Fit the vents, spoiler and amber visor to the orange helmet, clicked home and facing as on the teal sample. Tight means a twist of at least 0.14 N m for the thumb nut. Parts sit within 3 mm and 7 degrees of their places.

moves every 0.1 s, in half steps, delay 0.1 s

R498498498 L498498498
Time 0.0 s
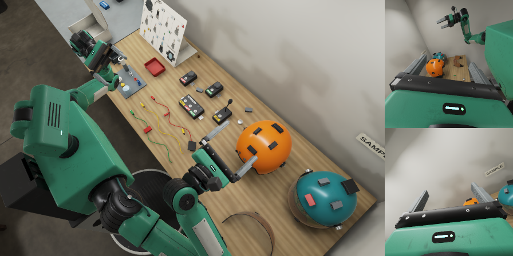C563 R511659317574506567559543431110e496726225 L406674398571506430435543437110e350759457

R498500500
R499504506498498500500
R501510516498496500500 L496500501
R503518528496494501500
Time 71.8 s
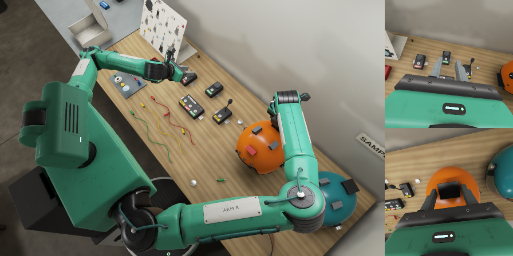C563 R559741366509599508562500422063e541662272 L467732441560565547562500422033e352713454

R497498496
R500492498
R500482500e497488507
R500472500
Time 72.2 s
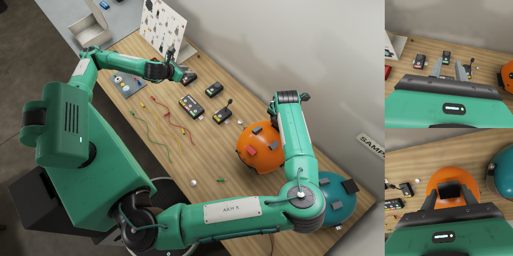C563 R559740366509599508562500422063e541662272 L467732441560565547562500422033e352713454

R502460502
R504450501
R505440503
R502446502
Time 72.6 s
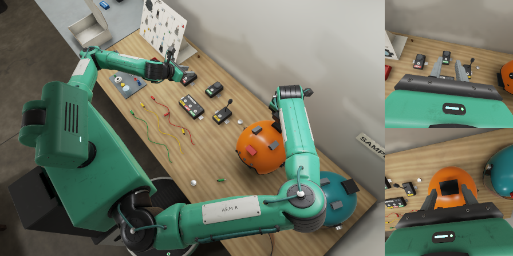C563 R560733366509599508562500422063e541658272 L467732441560565547562500422033e352713454

R502460500
R500478500
hold
hold
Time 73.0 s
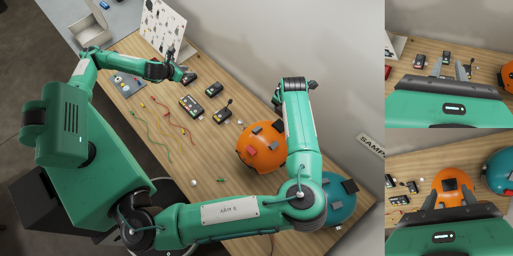C563 R561724367509599508562500422063e540655272 L467732441560565547562500422033e352713454

hold
B497502497
B489510488
B477520476
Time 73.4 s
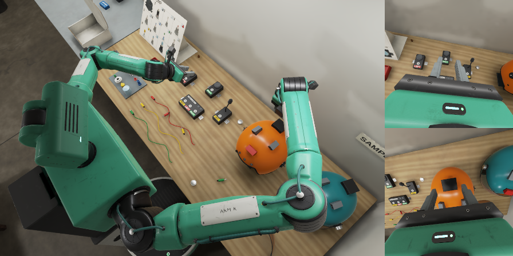C563 R561725366509599508562500421063e539655272 L468732440560565547561500421033e352713454

B467530465
B460536458
B458539455
B460536458
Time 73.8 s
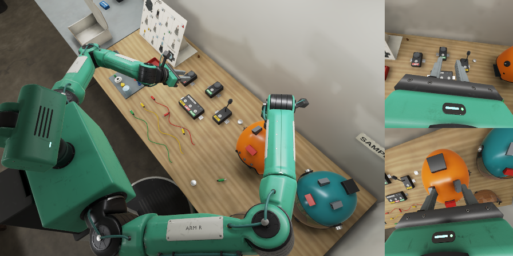C563 R546724348510599507553500415063e519654259 L462731432565565540553500415033e349713459

B467530464
B476521474
R507504497 B488511486
hold
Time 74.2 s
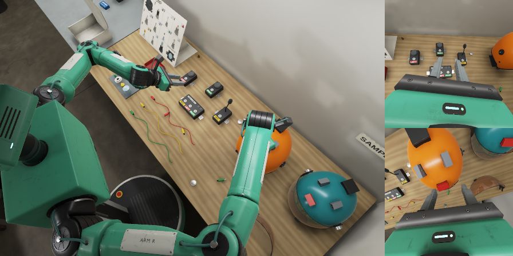C563 R533724336511599506544500410063e494655248 L457732427569565534544500410033e347713464

hold
hold
hold
hold
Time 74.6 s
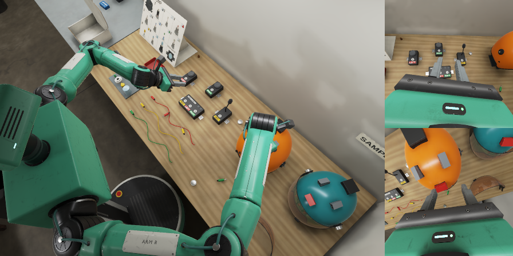C563 R534725335510599506544500410063e493655247 L458732427568565534544500410033e347713464

hold
hold
hold
hold
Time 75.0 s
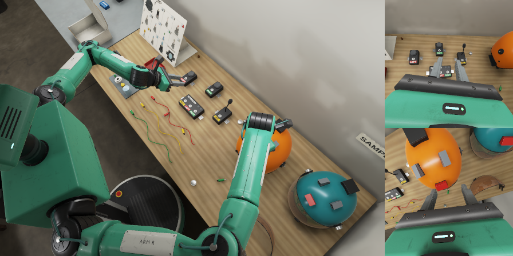C563 R533724335511599506544500410063e493655247 L457732427568565534544500410033e347713464

hold
R493484493502496502500
R490470488507490503500
R483454475511482506500
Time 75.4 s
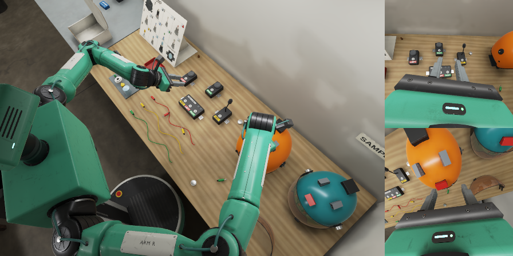C563 R533722335510599507546502411063e493655246 L457732427568565534544500410033e347713464

R476444458514476508500
R470438438516470507500
R465444421517466505500
R466464407516464501500
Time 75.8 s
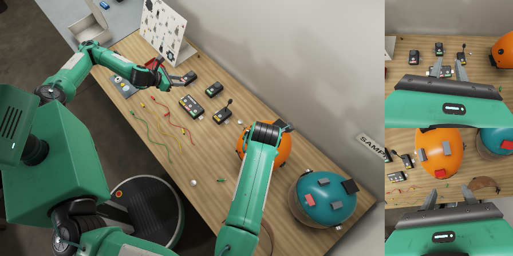C563 R528711325503598518562513422063e490654232 L457732427568565534544500410033e347713464

R469486398514466497496
R474512393509468492500e454532395
R478530392506470489497e449534402
R483544395501474486500
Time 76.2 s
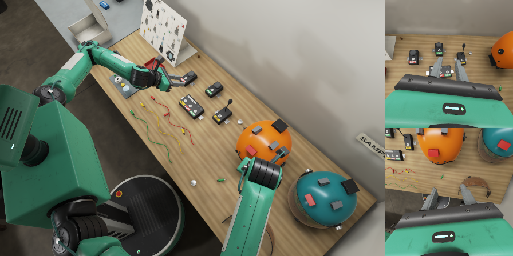C563 R522710303502596528580515441056e481659208 L457732426568565534544500410033e347713464

R488554401499476482497
R495566405496478480500
R499574409494480477497
R505580416489480474500
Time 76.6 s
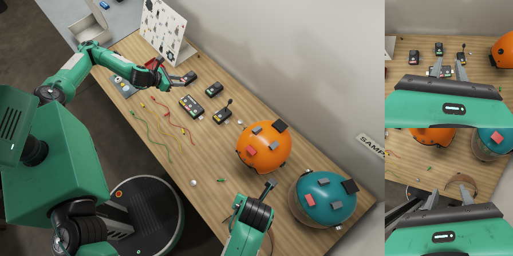C563 R520723282510596528590503456050e468669189 L457732426568565534544500410033e347713464

R510584423487480472500
R516590432482482471500
R524596441480482467497
R532600453475482466500
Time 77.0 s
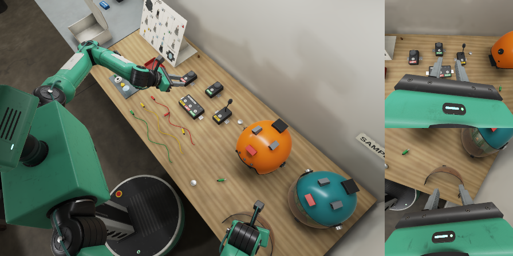C563 R523742266527594519593479470047e458676179 L457732426568565534544500410033e347713464

R536598465473482464500e517510515
R539588479471484465500e531506527
R537574489474486468500e541506535
R528552497481492477500
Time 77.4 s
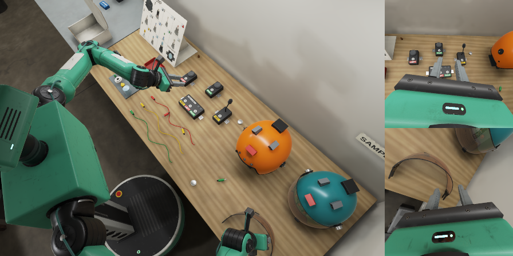C563 R531762259548587506587453489047e460679181 L457732426568565534544500410033e347713464

R518530501487496484500
R506514501
hold
hold
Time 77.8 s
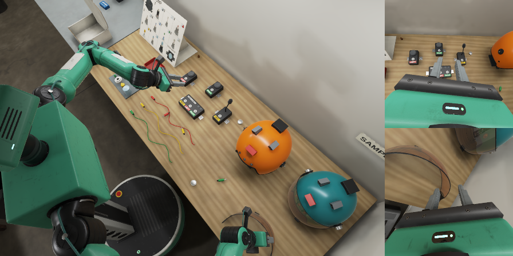C563 R535769259556583501583444496047e466681185 L457732426568565534544500410033e347713464

R498496500
hold
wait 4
R496498503
hold
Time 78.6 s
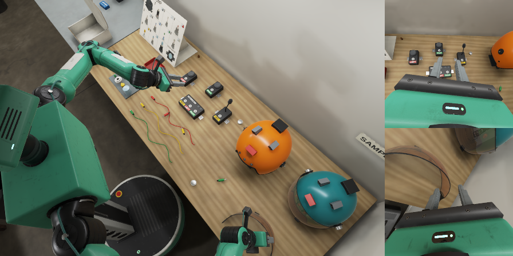C563 R535769259556583501583444496047e466681185 L457732426568565534544500410033e347713464

hold
hold
R502504500500498500497
R508510499
R514522501502500500492
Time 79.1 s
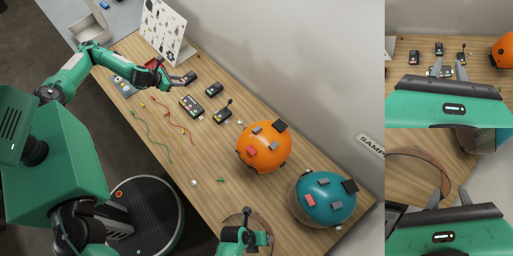C563 R535769259556583501583444496045e466681186 L457732426568565534544500410033e347713464

R521530502502500500489
R525534501
R525534501
R518530501
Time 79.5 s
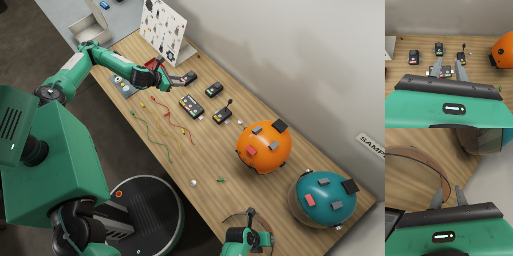C563 R540775260556583502583444496033e469682189 L457732426568565534544500410033e347713464

R514522501
R508514500
R504508501
hold
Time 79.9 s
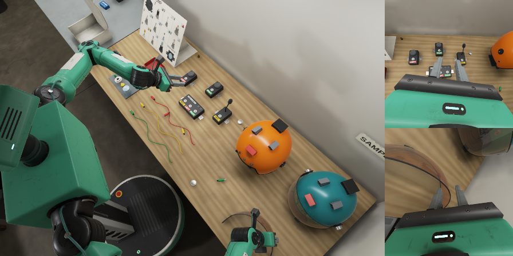C563 R543781260556583502583444496033e472684193 L457732426568565534544500410033e347713464

hold
R498496498500500502467
hold
hold
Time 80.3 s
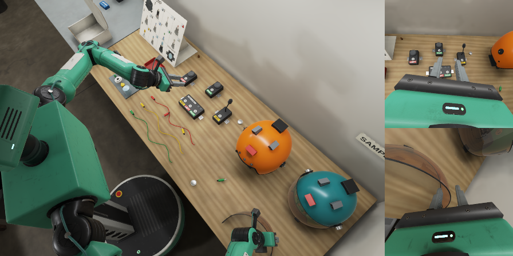C563 R544782260555583502583445496024e473684193 L457732426568565534544500410033e347713464

hold
hold
hold
R500494500
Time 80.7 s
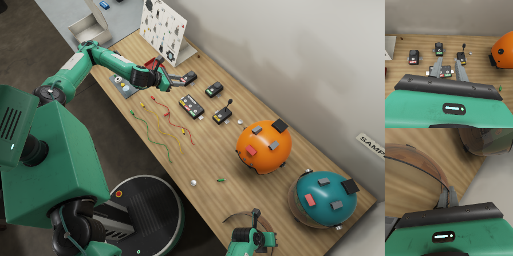C563 R543781260554584502584446496005e473684193 L457732426568565534544500410033e347713464

R500486500
R499474496500504498500
R497466494500510498500e500484498
R494466491500520500500e502484502
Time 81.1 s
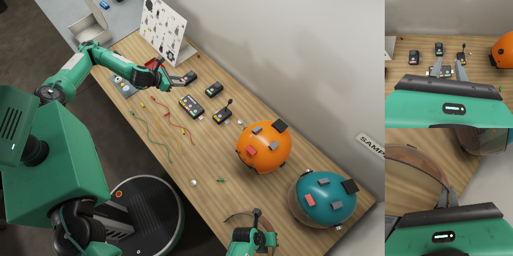C563 R544778259555584501583445494004e472683192 L458732426568565534544500410033e347713464

R493470487498530500500
R491478483498538502500
R489484484498544502500
R485488483498548502500
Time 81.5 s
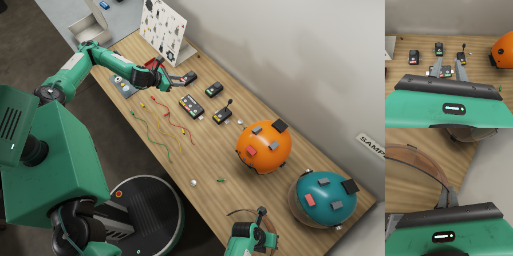C563 R543773256553584487580446475004e472681193 L457732426568565534544500410033e347713464

R481488485496548503500
R480488490496548503500
R476488492498548502500
R473486497500548502500e522498530
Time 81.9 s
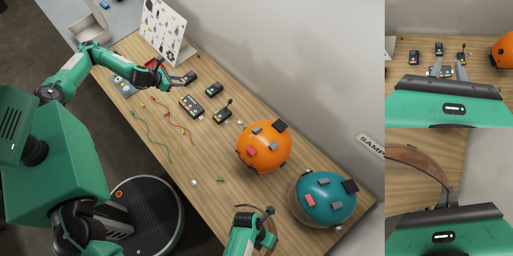C563 R539771253543585468568447449004e476682197 L457732426568565534544500410033e347713464

R471486499498548502500e522494530
R470486504498546502500e522496532
R467486508500546502500
R466484513500548502500
